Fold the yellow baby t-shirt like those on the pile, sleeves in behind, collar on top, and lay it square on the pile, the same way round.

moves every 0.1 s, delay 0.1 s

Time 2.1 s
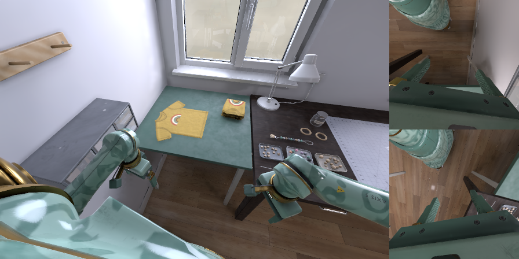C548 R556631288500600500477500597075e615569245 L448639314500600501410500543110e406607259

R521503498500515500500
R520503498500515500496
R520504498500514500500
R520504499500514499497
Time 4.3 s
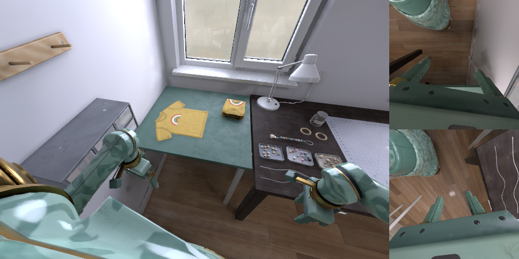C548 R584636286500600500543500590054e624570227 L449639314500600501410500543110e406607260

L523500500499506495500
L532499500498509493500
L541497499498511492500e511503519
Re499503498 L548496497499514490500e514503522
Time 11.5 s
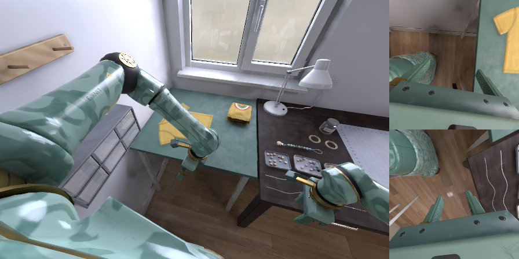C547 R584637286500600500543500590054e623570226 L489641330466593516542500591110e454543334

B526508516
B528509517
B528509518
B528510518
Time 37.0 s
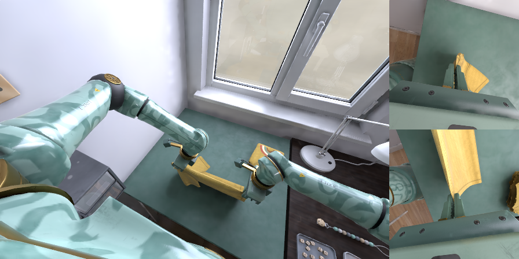C548 R548647302484599500542507590004e606577251 L482646332463592510542507590004e443554333

R511478482497500501500 L511478482497500501500
R511478481497500501500 L510478481497499501500
R510478481498500501500 L510478481498499501500
R509479481498500501500 L510479481498500501500
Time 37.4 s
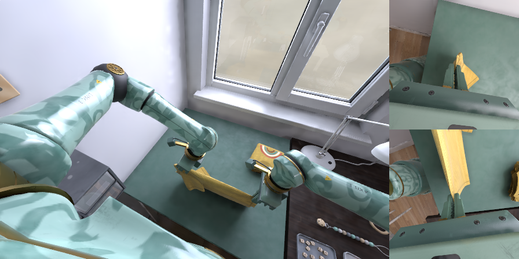C548 R552637294483598497542510590004e614573245 L487637325462592507541510590004e447548334

R508479481498500501500 L509479481498500501500
R507479481497500501500 L508479480497500501500
R506479481497500501500 L507479481497500502500
R506479480497500501500 L506479481
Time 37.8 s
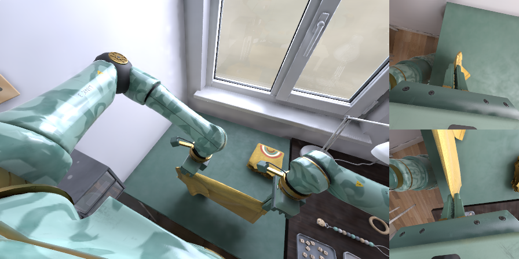C548 R556628285482598494542514590004e619567240 L490628316461592505541513590004e452542334

R505480479497500501500 L505479479498500501500
R503479479498500501500 L503479478497500501500
R501480478498500501500 L501480478497500502500
R500480477497500502500 L500480477497500502500
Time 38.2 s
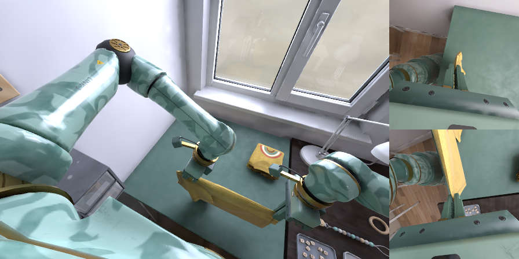C548 R558619276480598491542517589004e624563234 L492619307459591502541517590004e456535334

R500482478497500501500 L500481478
R499483480497500501500 L499483480498500501500
R498487483 L498487483498500501500
R498490488 L498490488498500501500
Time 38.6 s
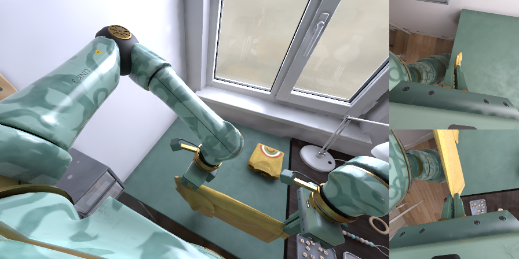C548 R557613268479597488542520589004e626560230 L491612299458591500541519589004e459529333

R499494494499500500500 L499495493
L500498498
hold
hold
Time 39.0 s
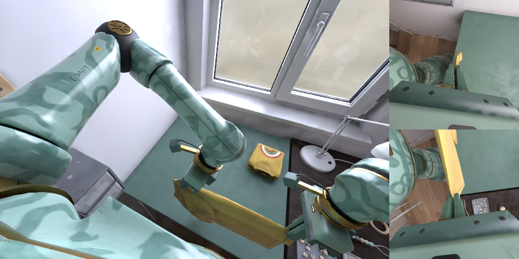C548 R557611266479597487542521588004e627559229 L491611297457591499541521589004e460528332

hold
hold
hold
hold
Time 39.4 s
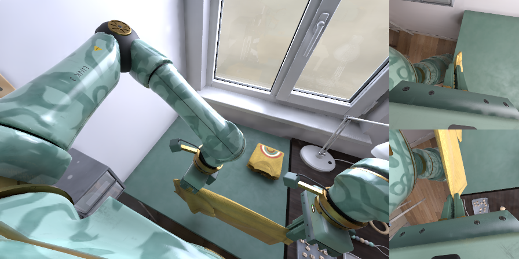C548 R557611266479597487542521588004e627559229 L491611297458591499541520589004e460528332

hold
hold
hold
hold
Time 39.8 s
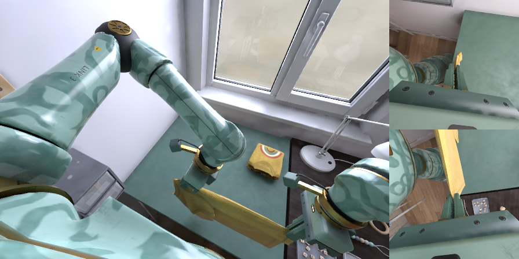C548 R557611266479597487542521588004e627559229 L491611297458591499541520589004e460528333

hold
hold
hold
hold
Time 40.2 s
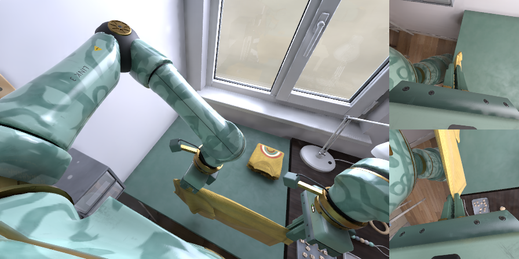C548 R557611266479597487542521588004e627559229 L491611297458591499541520589004e460528332

hold
hold
hold
hold
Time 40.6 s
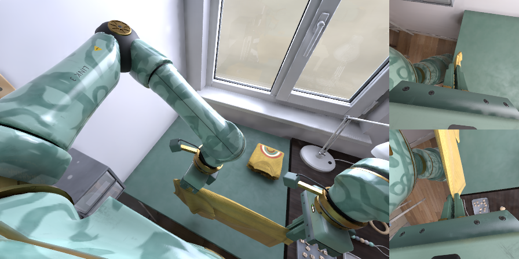C548 R557611266479597487542521588004e627559229 L491611297458591499541520589004e460528332

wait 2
R495500495499500501500 L495499494498500500500
R489500489497500502500 L490499489497500501500
R484499485495500503500 L485499486495500502500
R482499484494500503500 L482499485494500503500
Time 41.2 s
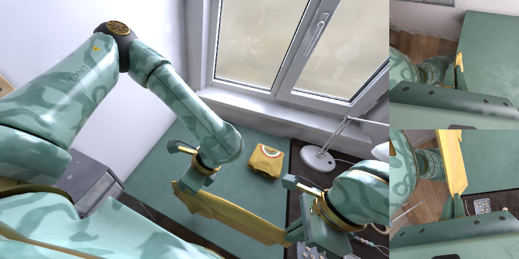C548 R554611263477596484541524588004e626561230 L489611294457590496541523588004e458529333

R484499487494500503500 L484500486493500503500
R487500491494500503500 L488500490493500503500
R493502498496500503500 L493502497495500502500
R499505505498500502500 L498505505e495509501
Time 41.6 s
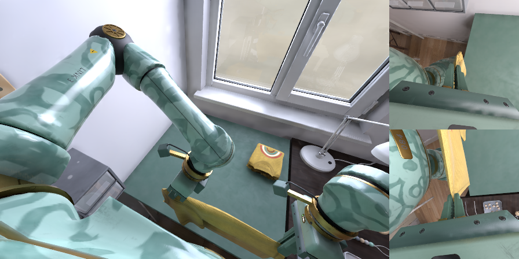C548 R548611259473593476540533585004e624563232 L483611289453588488540533585004e455531334

R504509511 L504509511499500501500e496511502
R508513515 L508513516
R510516518 L510515518
R510517518 L510516518
